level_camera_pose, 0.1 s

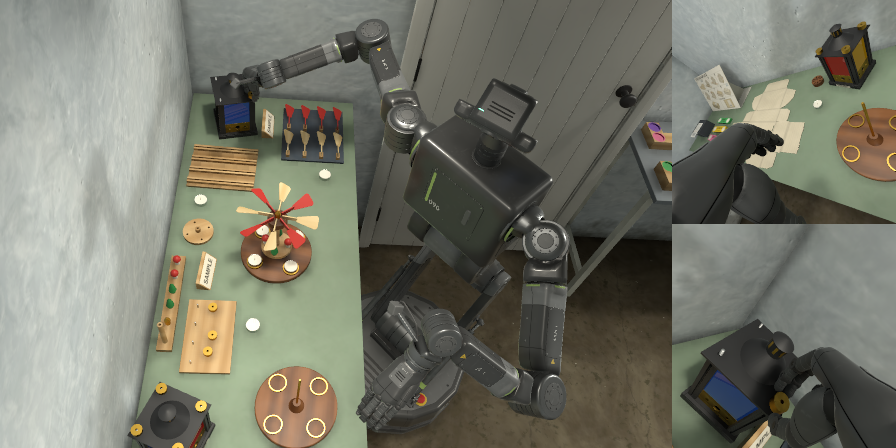R -134 1343 1434, -4 99 11, -43 -12 90, 26, tips 14 27 124, 23 68 125, 6 68 125, -10 40 62, -21 39 56. L 222 1235 433, 0 100 0, 74 0 67, 96, tips 15 12 123, 21 -106 124, 4 -106 125, -13 -107 122, -28 -104 102. Base. Camera 1521, 8 81 57, 99 -10 0
R466836609496599511457488590026t500500500i500500500m500500500r500500500l500500500 L556809358500600500574500567096t500500500i500500500m500500500r500500500l500500500 B500500500

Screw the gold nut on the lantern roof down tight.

R467836609491599507422489562018t501503501i500496500m500495500r500500504l500500504
